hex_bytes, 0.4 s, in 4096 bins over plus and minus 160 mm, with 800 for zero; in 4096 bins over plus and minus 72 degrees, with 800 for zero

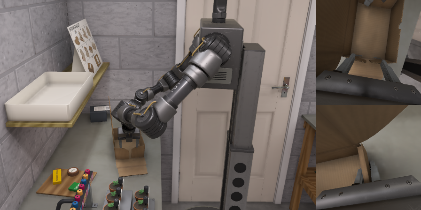R -221 852 1624, -43 90 -6, -20 -3 98, 14. L -146 784 1397, -6 93 38, 99 1 12, 75. Camera 871, 0 37 93, 100 -1 0

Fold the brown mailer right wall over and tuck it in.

7FF8447FE7728047ABBD48008008008008008004EC
